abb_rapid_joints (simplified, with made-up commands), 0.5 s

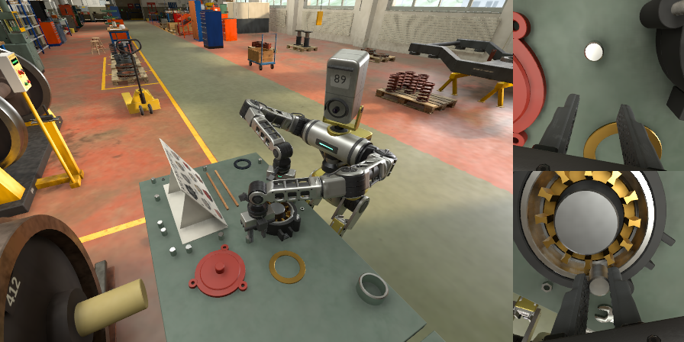R joints 116 17 -107 105 -67 76 48, 371 -13 112, 0 0 -100, 56 -83 0, 21. L joints 103 10 -112 55 -68 82 -63, 572 87 78, 0 0 -100, -97 23 0, 40. Torso joints 356. Base. Camera 931 532 774, -51 -64 -58, -78 62 0
T_ROB_R: MoveAbsJ [116.2,16.6,-106.6,105.0,-67.3,76.1,47.5], v10, fine, tool0;
T_ROB_R: g_MoveTo 20.9;
T_ROB_L: MoveAbsJ [103.2,10.3,-112.3,54.6,-67.9,81.8,-63.3], v10, fine, tool0;
T_ROB_L: g_MoveTo 39.8;
Set_torso [355.7];
Set_base [0.0,0.0,0.0];

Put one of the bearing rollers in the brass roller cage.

T_ROB_R: MoveAbsJ [115.3,16.5,-107.4,105.5,-68.5,74.9,47.9], v30, fine, tool0;
T_ROB_R: g_MoveTo 17.6;
Set_base [-0.2,0.0,0.0];
